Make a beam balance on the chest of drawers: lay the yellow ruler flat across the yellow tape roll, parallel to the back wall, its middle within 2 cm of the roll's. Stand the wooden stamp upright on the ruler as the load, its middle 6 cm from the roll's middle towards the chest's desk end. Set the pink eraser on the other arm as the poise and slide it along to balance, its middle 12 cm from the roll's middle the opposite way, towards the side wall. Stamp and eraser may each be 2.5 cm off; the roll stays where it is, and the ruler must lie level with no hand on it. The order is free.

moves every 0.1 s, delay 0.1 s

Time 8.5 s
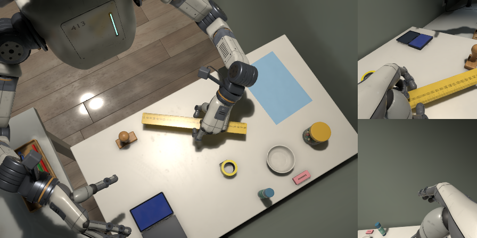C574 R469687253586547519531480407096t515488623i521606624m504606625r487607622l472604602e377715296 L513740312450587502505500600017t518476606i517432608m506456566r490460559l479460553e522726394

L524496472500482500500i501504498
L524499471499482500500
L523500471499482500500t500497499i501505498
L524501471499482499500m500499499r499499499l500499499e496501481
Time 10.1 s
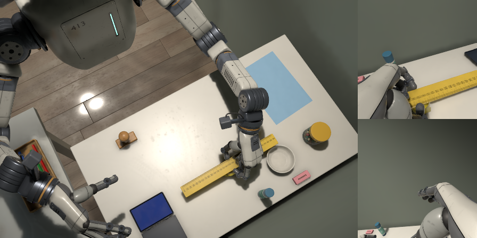C574 R469687253586547519531480407096t515488623i521606624m504606625r487607622l472604602e377715296 L538742283457587474447500585017t517476607i517432608m506456565r490458558l478459552e522725375

L498513501
L499510500
L500505500
L500502500
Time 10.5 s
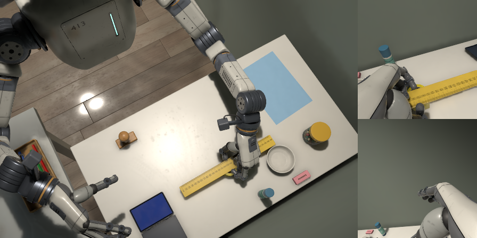C574 R469687253586547519531480407096t515488623i521606624m504606625r487607622l472604602e377715296 L537747283457587474447500585017t517476607i517432608m506456565r490458558l478459553e520726376

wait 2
L500501500
L500502500
hold
Li501504498m500500501
Lt500497499i501505498
Lm500499499r500499499l500499499
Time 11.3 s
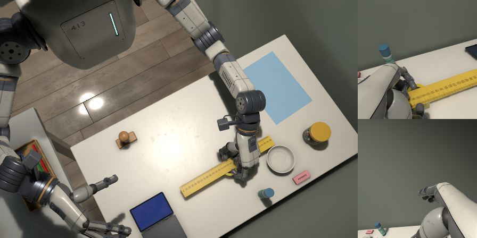C574 R469687253586547519531480407096t515488623i521606624m504606625r487607622l472604602e377715296 L537747283457587474447500585018t517476607i517432608m506456565r490458558l478459553e520726377

Lt500496498i501506497r500499498
L500500500t500495498i501507497m500499498
Lt500496498i501506498
Lt500499500i500502500m500501500r500500501
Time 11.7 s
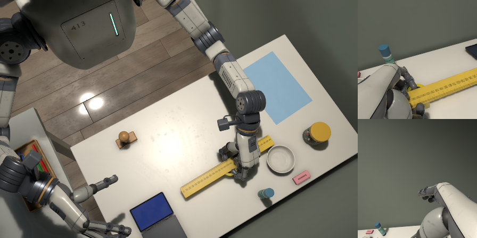C574 R469687253586547519531480407096t515488623i521606624m504606625r487607622l472604602e377715296 L537747283457587474447499585018t518476607i517432608m506455564r490457557l478459552e520726376

Lt500501500i500499500m500501501
Lt500504500i500497500m500500501
Lt499504500i499496500
Lt499502500i499496500m500500503r500501502l500500501
hold
L500500500i500498500l500500501
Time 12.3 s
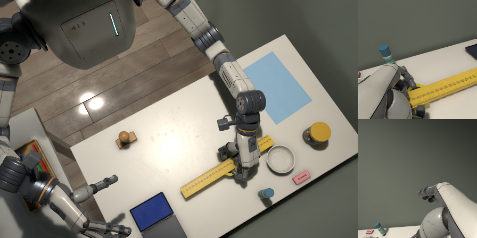C574 R469687253586547519531480407096t515488623i521606624m504606625r487607622l472604602e377715296 L537747283457587474447500585023t517480607i517429608m506455565r490458558l478458552e520726376

L500499500i500498500l500501501
L500494500
L500489500r500500501
L500484500i500501500m500501503r500500502l501500502
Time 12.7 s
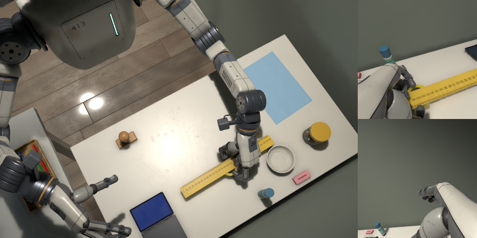C574 R469687253586547519531480407096t515488623i521606624m504606625r487607622l472604602e377715296 L537746284457587474447500585024t517480607i517426608m506456567r490458560l478459554e520726376

L500481500m500501505
L500482500m500501505r500500502
L500487500m500500504r500500502l500500502
L500493500r500500502
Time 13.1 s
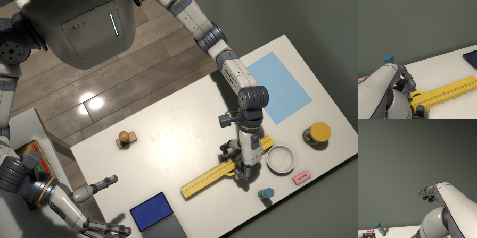C574 R469687253586547519531480407096t515488623i521606624m504606625r487607622l472604602e377715296 L537738284457587474447500585023t517480607i517427608m506457572r490458562l478459555e522725375

L500498500r500500502
Ll500500502
Lr500501501
Lr500501501
Lt500502504i499497506l501501501
Lt502510513i498487515r500501501
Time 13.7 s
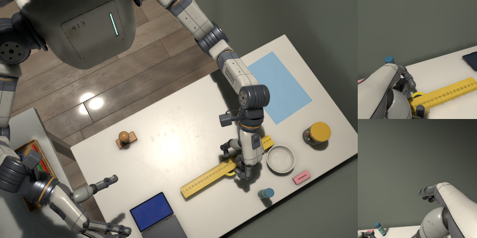C574 R469687253586547519531480407096t515488623i521606624m504606625r487607622l472604602e377715296 L537737284457587474447500585023t517480607i517427608m506457574r490459565l478460559e523724375

Lt500521517i498475516
Lt500528511i500473508
Lt500521503
Lt498511499i501493499
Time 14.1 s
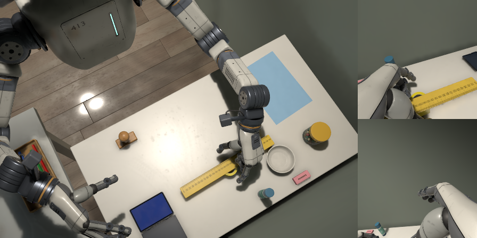C574 R469687253586547519531480407096t515488623i521606624m504606625r487607622l472604602e377715296 L537737284457587474447500585062t517505624i515398624m506457574r490460566l479461559e523724375

Lt498505499
hold
hold
L499486500
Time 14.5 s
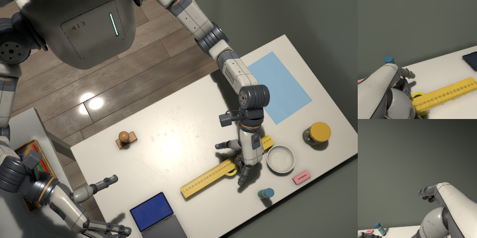C574 R469687253586547519531480407096t515488623i521606624m504606625r487607622l472604602e377715296 L537737284457587474447500585072t515512623i515394624m506457574r490460566l479461559e523724375

L496473502499501500500t500489502i500506502
L482472508498504503500t500483502i500512502
L465481514498506506500t500485501i500512501
L454490518498508508500t500490500i500511500
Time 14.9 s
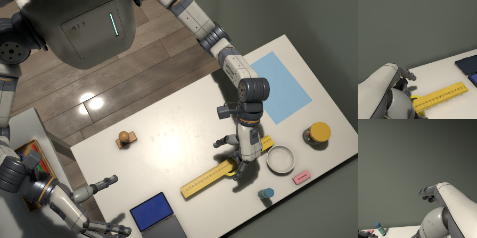C574 R469687253586547519531480407096t515488623i521606624m504606625r487607622l472604602e377715296 L531728286454585474450500587054t515500625i515404626m506457574r490460566l479461559e524723374

L451497519498509509500t500490499i500510499
L449501520497509510500t500494500i500511500
L449501520497509510500t500495500i500505500
L451501519497510510500t500499500
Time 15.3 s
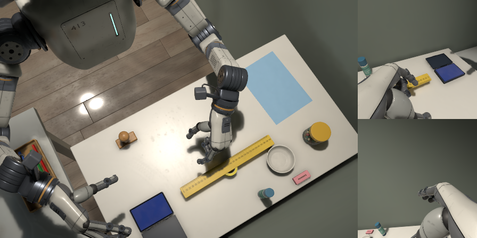C574 R469687253586547519531480407096t515488623i521606624m504606625r487607622l472604602e377715296 L510726293441577476461498592038t515489624i515417625m506457574r490460566l479461559e518728380

L449501519497510510500t500495500i500505500m500500499r500500499e476513514
L449501520497509510500t500498500i500502500m500500501r500500501e474512515
L451501519498509509500t500497500i500505500m501500500r500499500e475511515
L454501518498509508500t500501500i500499500m500500501r500500501
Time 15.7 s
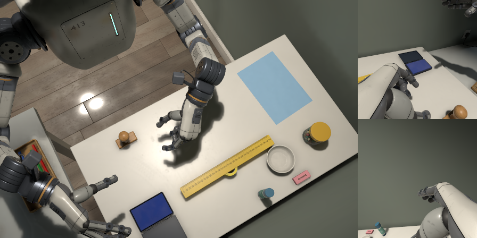C574 R469687253586547519531480407096t515488623i521606624m504606625r487607622l472604602e377715296 L487726301428567482474498597033t515486625i515420625m506457574r490460566l479461559e508734387

L460500515497508508500
L468500512498506507500
L478500508499504504500
L489500504
